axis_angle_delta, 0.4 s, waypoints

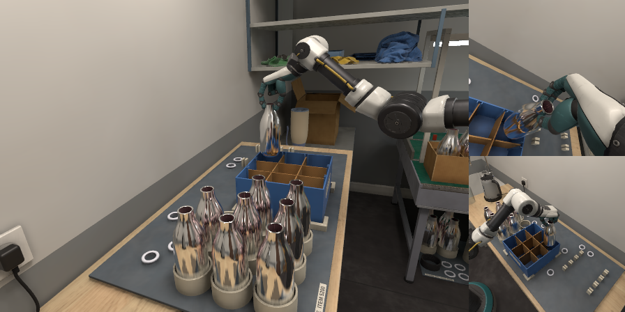R 586 -631 1220, 16 -8 -98, 87 -46 18, 27, tips 14 24 124, 25 65 125, 6 67 125, -10 42 56, -22 42 51. Base. Camera 607 330 1409, 11 -93 -36, -99 -9 -5

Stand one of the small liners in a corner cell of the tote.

position: -0.1 0.1 -6.3; rotation: 0.73 0.69 0.01 0.6; gripper: 1.2; thumb: 0.2 1.8 -0.4; index: -0.2 -0.8 -0.2; middle: 0.0 -0.9 -0.3; ring: 0.0 0.0 0.0; little: 0.0 0.0 0.0
base: 0.0 0.0 0.0
